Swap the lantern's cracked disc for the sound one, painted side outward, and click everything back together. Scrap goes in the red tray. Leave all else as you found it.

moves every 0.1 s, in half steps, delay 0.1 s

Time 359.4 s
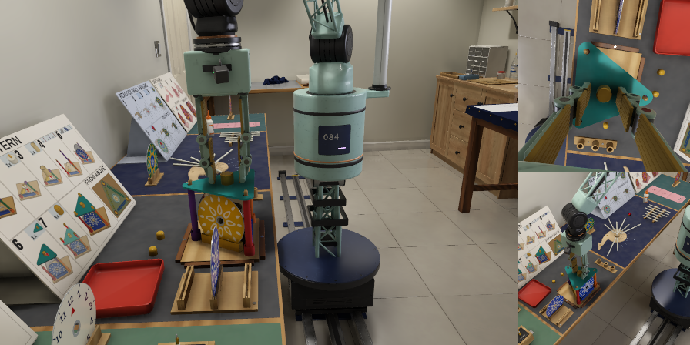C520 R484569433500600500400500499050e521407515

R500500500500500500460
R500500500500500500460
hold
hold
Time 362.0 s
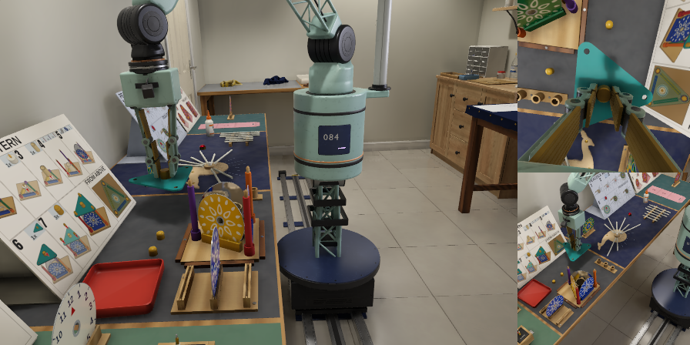C520 R440583474501600501400501499026e490409532

R502580497
R501562498
R503538500
R501526498499500502523
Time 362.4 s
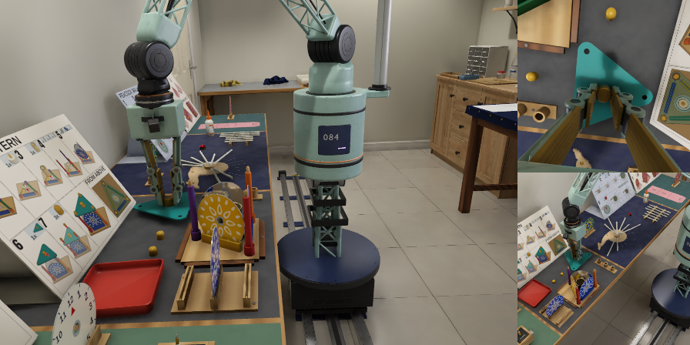C520 R440600474501600501400501499026e485420526

R503512500
hold
R500500500
hold
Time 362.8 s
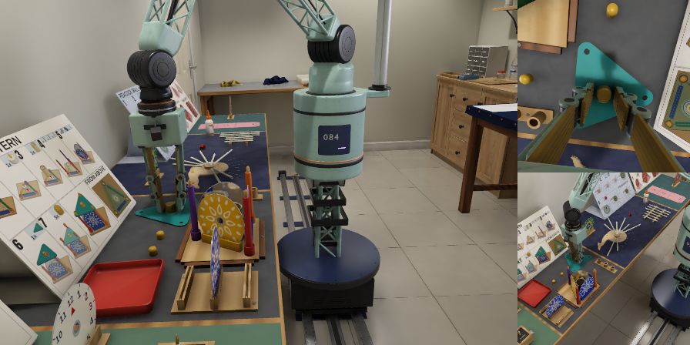C520 R440604474500600500400500499047e484422525

hold
hold
hold
R500476500
R500448500
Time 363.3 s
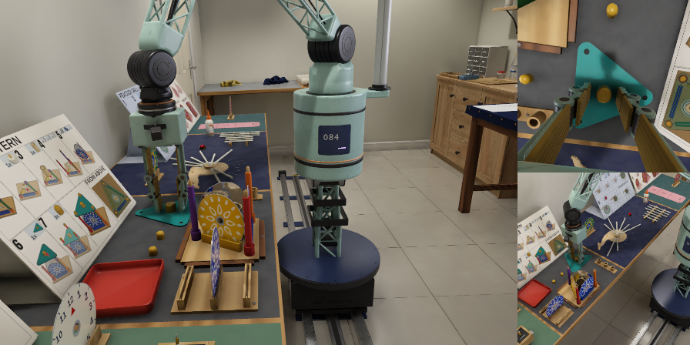C520 R440603474500600500400500499050e484422525

R500416500
R500402500
R503394500
R506392495
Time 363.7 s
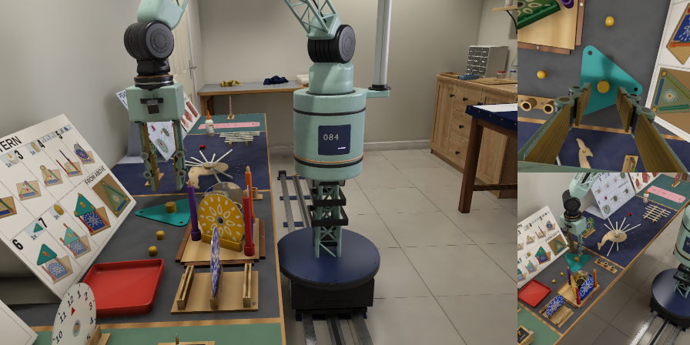C520 R440586474499600499400499499050e489412530

R523400482
R541414469501500498480
R565440451
R579466439
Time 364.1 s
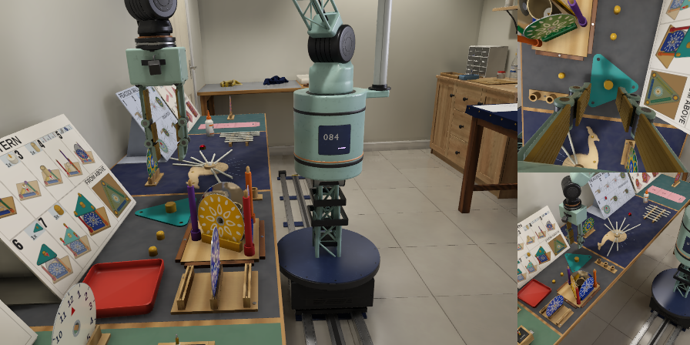C520 R446566469499600499400499500049e499400536

R586488432
R586498432
R588502433
R587502435500500497500
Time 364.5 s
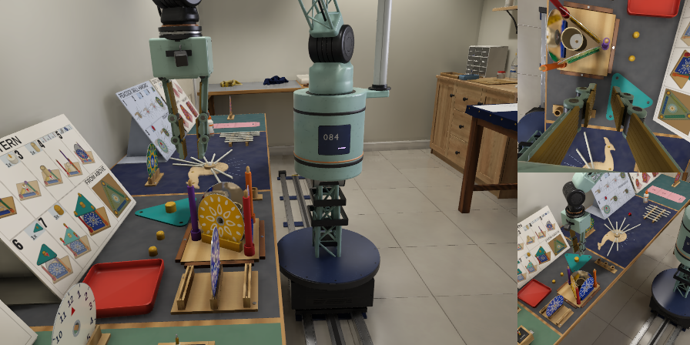C520 R464563456499600500400499500030e510398530

R587500435
R587500435
R587502435
R580510440
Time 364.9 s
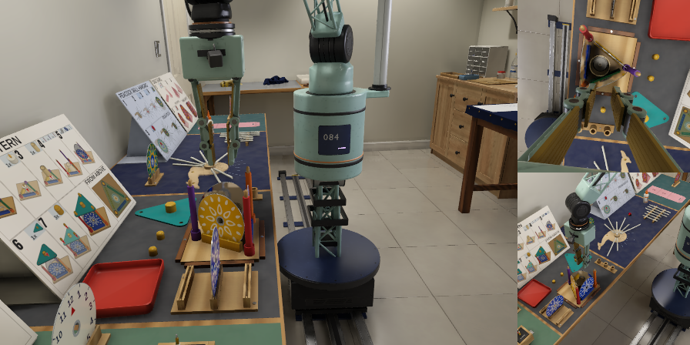C520 R483563442499600501400499500030e520400522

R559532455
R537558471
R515574486
R505572496
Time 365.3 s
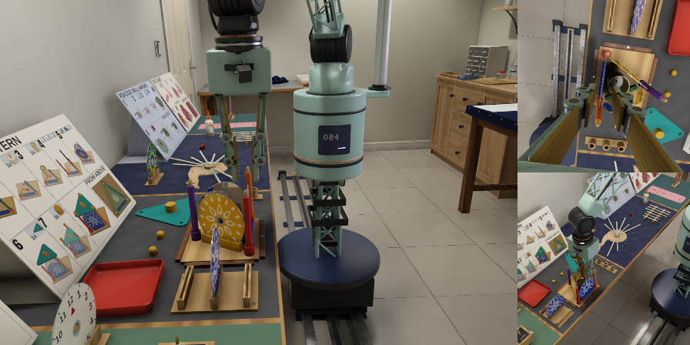C520 R494571433499600501400499500030e527405514

R499556502
R499538502
R500516500
R500504500
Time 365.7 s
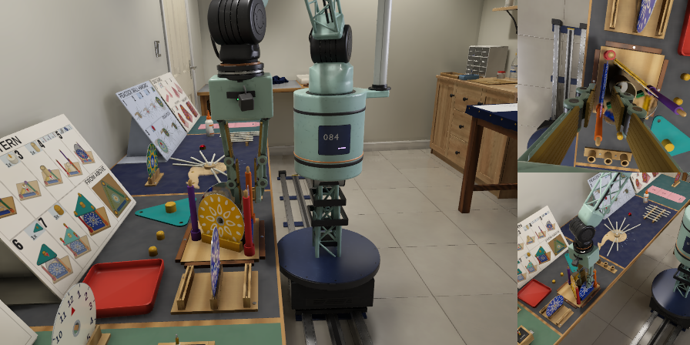C520 R494582433500600501400500499030e525412509

hold
R500500500500500500470
hold
hold
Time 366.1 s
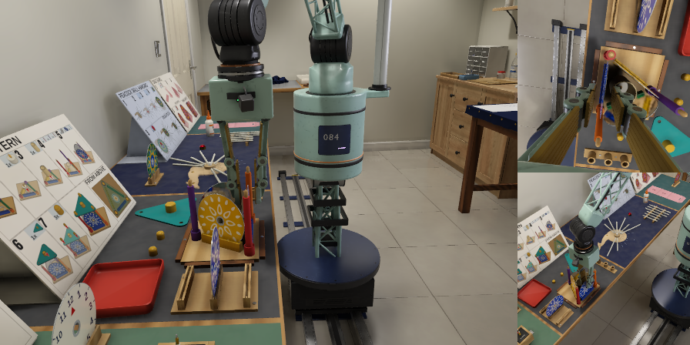C520 R494582433500600500400500499030e525412509

hold
hold
hold
hold
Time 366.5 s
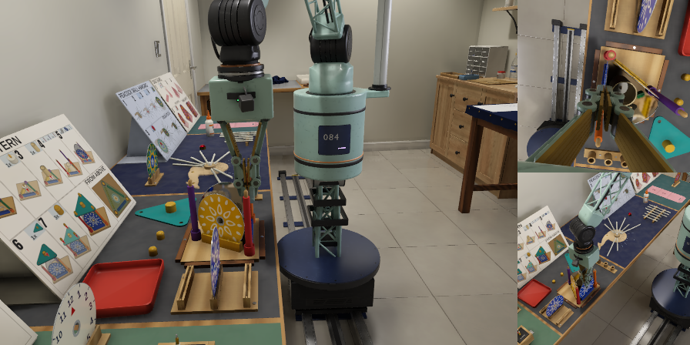C520 R494582433500600500400500499000e525412509

hold
R500482500
R500458500
R500428500
R500410500
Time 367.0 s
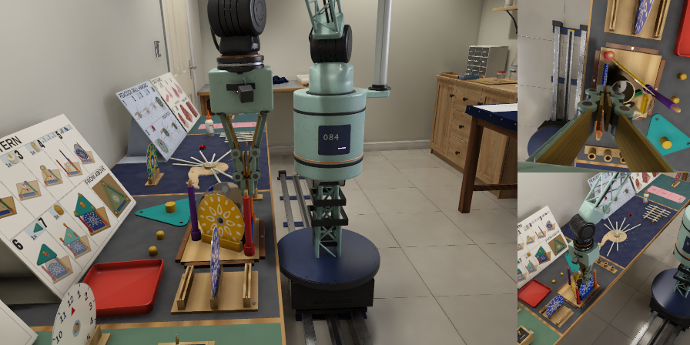C520 R494576433500600500400500499000e525409511

R500396500
R497390500
R492396494502500501500
R481408486502500504500
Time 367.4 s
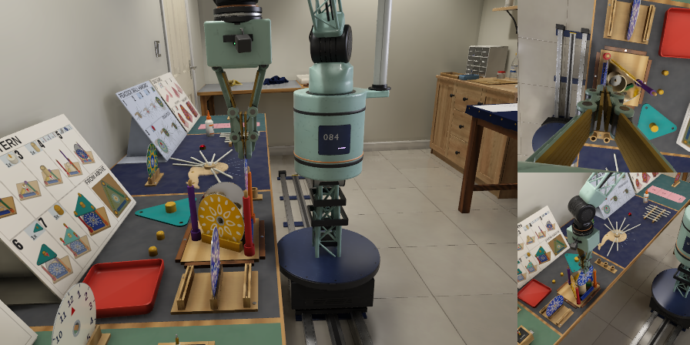C520 R494554433499600499400499499000e529399520

R455444466502500511500
R430478447503498520500
R413504432501498526500
R408510426499498532500
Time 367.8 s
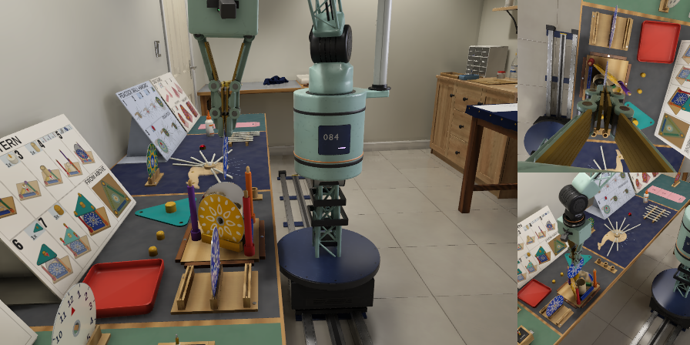C520 R483544425491600500400491499000e529398521

R405514426496498532500
R405516426495496534500
R409526428495496536500
R415536431495496539500
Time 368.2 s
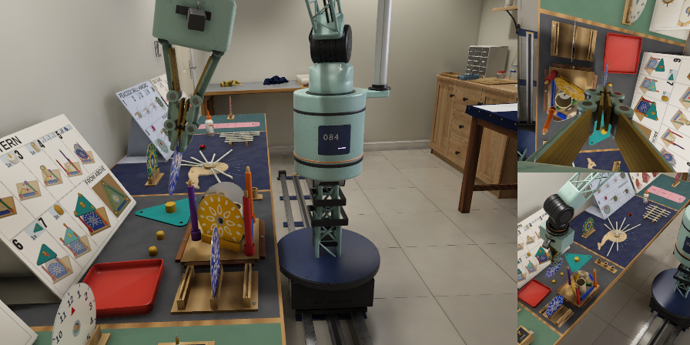C520 R464546410473596500404473497000e526410510

R421560438495496539500
R431578445494494541500
R443596457494494541500
R458602466494494541500
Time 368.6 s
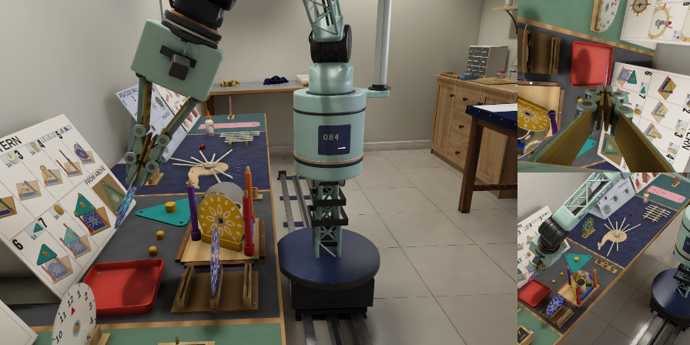C520 R448559398451587498413451495000e525426498

R468600473495494536500
R475590476496496532500
R480568483498496523500
R487548488498496516500
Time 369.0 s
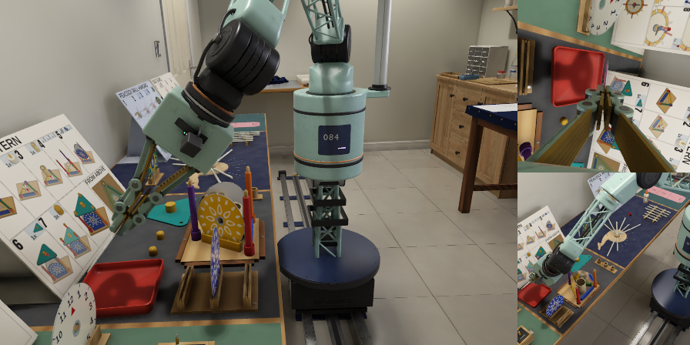C520 R442578392434575495426433495000e527442487

R495524496498498509500
hold
hold
hold
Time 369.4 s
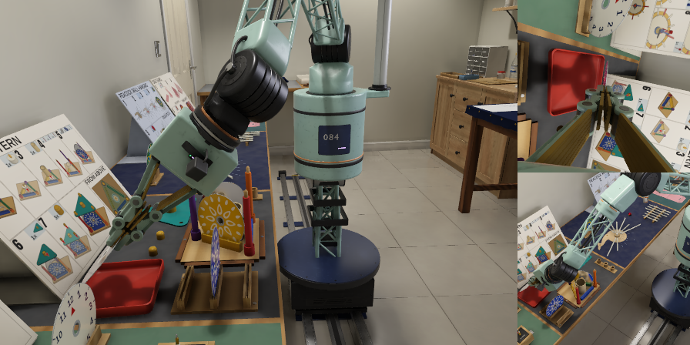C520 R441582391429571494430429495000e528448484

hold
hold
R500524500
R499544502
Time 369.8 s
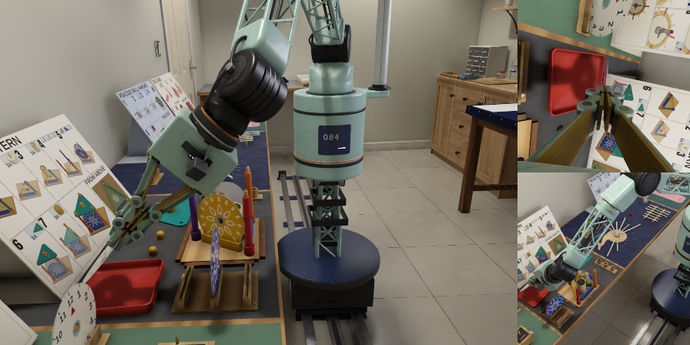C520 R441583391430571494429429495000e527448484

R497548500
R500530500499500502540
R503514500500500500540
R500506500500498500540
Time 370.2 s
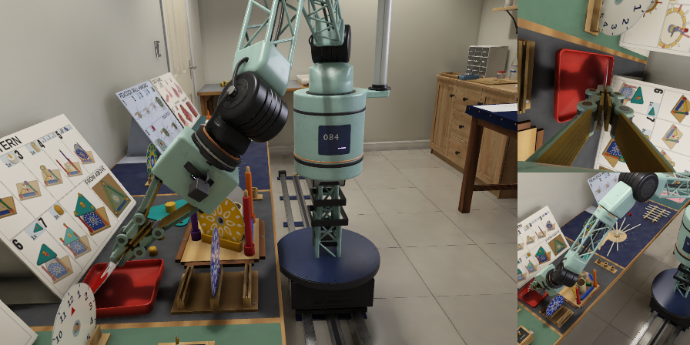C520 R441591392429571495430429495001e527454482

R500498500500498500540
R500498500500500500540
R500500500501500498540
hold
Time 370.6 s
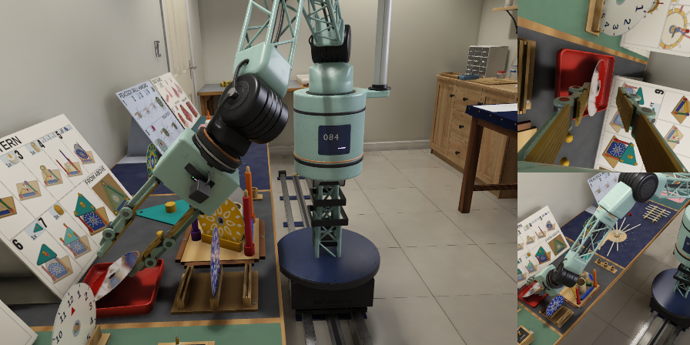C520 R441591391429570494430429494058e527454482

hold
hold
hold
hold
R516486499
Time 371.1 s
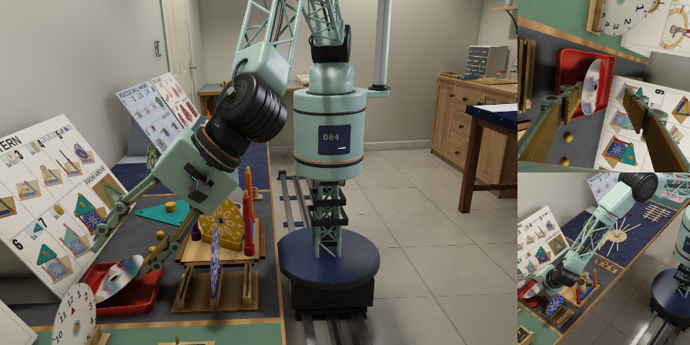C520 R440591392430571494429429494076e527454482

R532470501
R542456501499502494500
R539458502501502486460
R532458501502504474460
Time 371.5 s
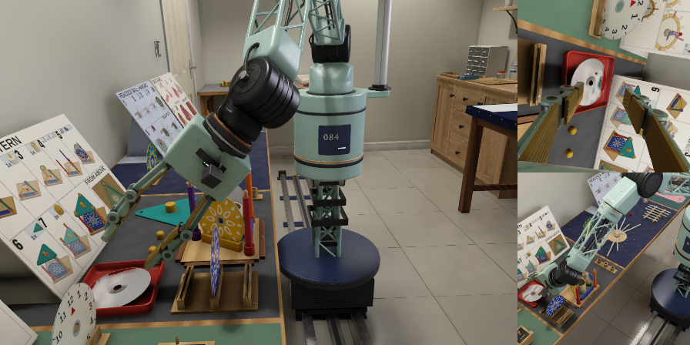C520 R447585392431572494428431495076e530449483

R528460499502504464460
R528460496503504457468
R531462496502504454500
R535462494502504454500
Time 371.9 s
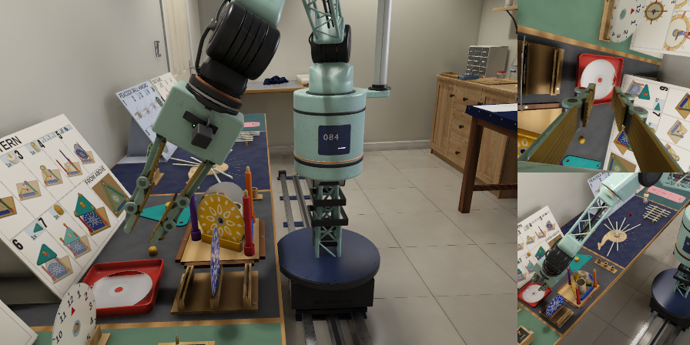C520 R453576392450586497414450496030e527440488

R542468491501504456500
R554474491501504456500
R567480491501504456500
R578492489501502458500
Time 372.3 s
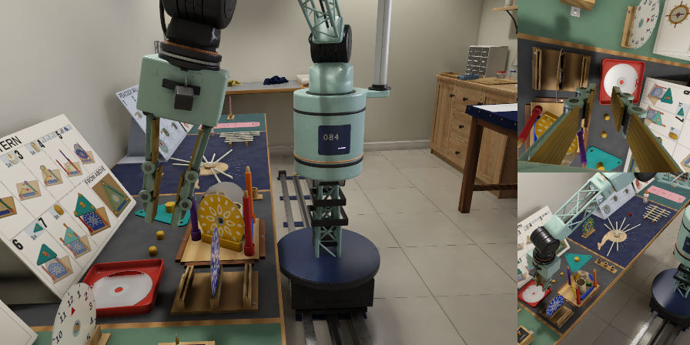C520 R463570390476597499403476498029e522438491

R584504488501502463500
R570510490500502473500
R548508493502502481500
R525504496501500488500
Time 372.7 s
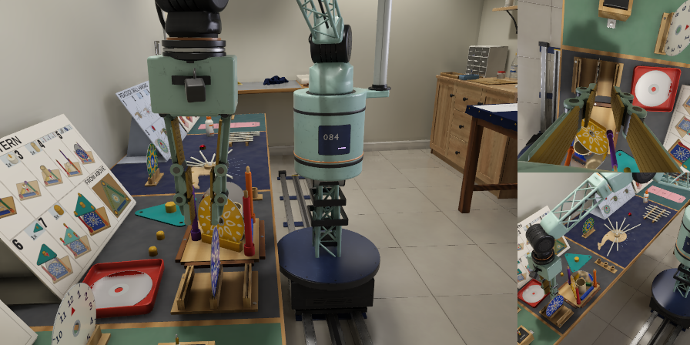C520 R478570388496600500400496500029e520440491

hold
hold
hold
R499520502
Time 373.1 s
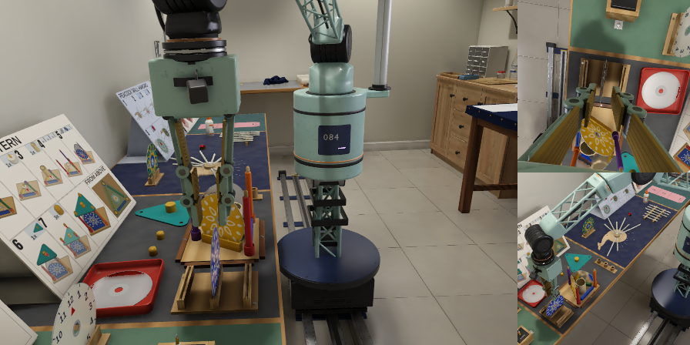C520 R480570388499600500400499499029e520441490

R499538502498500499500
R499552502
R499548502
R502538501
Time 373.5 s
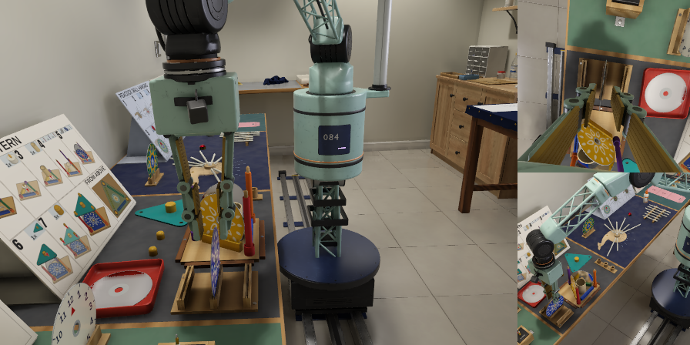C520 R480578388500600500400500499029e519444489

R500526500
R500510500
R500504500
hold
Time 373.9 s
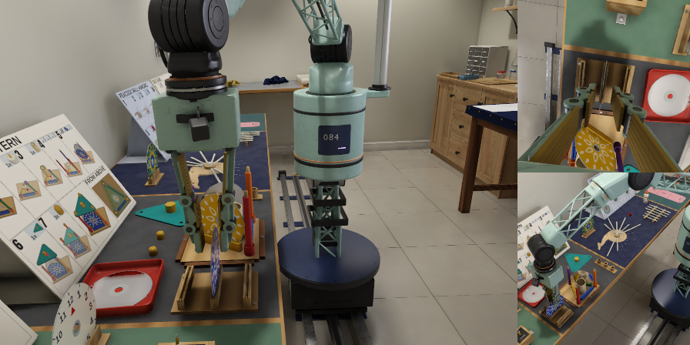C520 R480583388500600500400500499029e518447488

R500500500500500500470
R500500500
hold
hold
hold
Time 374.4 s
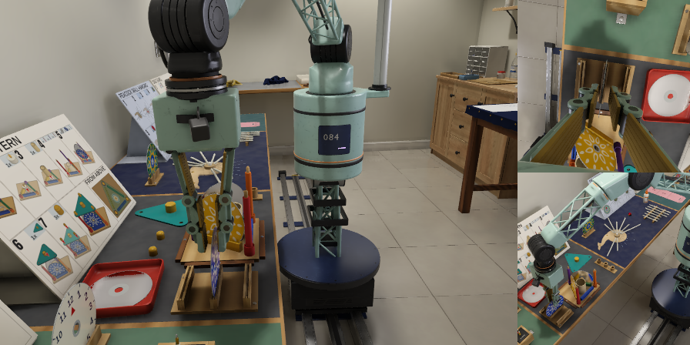C520 R480583389500600500400500499014e518447488

hold
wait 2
R500486500
R500472500
R500450500
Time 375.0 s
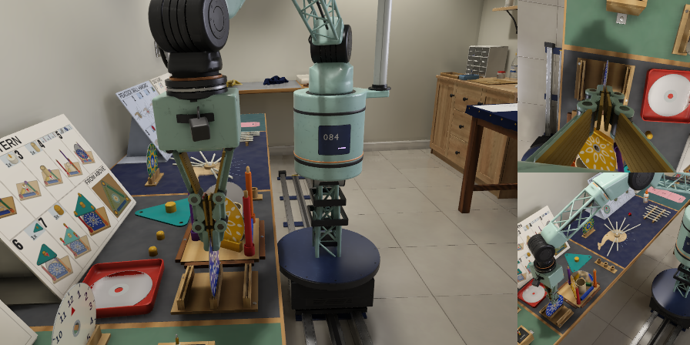C520 R480582388500600500400500499000e519446488

R500436500
R500414500
R500398500
R502386501
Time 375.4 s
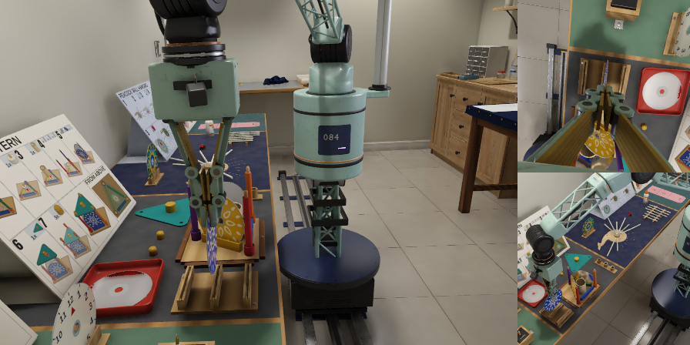C520 R480569388500600499400500499000e520439491

R502390507
R508412529
R517438553
R526468582
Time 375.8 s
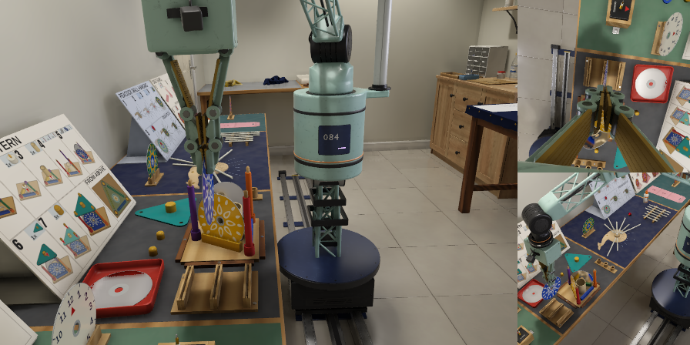C520 R481547391500600499400500499000e522428497

R531486601
R535496609
R535498609
R535502607
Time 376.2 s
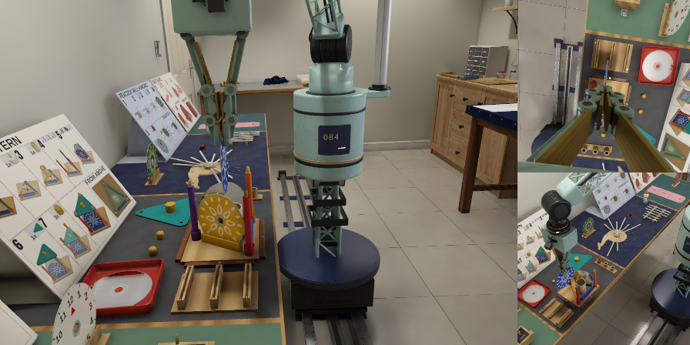C520 R487543410499600497400499499000e527407512

R531510601
R525538576
R514568548
R506590519
